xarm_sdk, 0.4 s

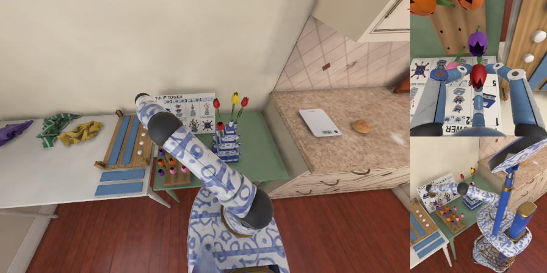R 554 373 200, 17 -6 -98, 54 84 5, 29, tips 0 -22 146, 20 11 146, -20 11 146. Base. Camera 12 146 866, 57 -4 -82, -7 -100 0
arm.set_servo_cartesian([554.3, 372.9, 200.4, 177.3, 10.0, 147.0])
arm.set_gripper_position(172)
arm.move_thumb(0.0, -22.2, 145.8)
arm.move_index(19.5, 10.9, 145.7)
arm.move_middle(-19.6, 10.9, 145.9)
base.move(0.0, 0.0, 0.0)

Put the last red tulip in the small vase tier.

arm.set_servo_cartesian([554.5, 372.8, 245.5, 177.4, 10.0, 147.0])
arm.set_gripper_position(82)
arm.move_thumb(0.0, -14.8, 142.9)
arm.move_index(10.0, 5.9, 141.2)
arm.move_middle(-9.2, 5.6, 141.1)
base.move(-0.1, 0.0, 0.0)
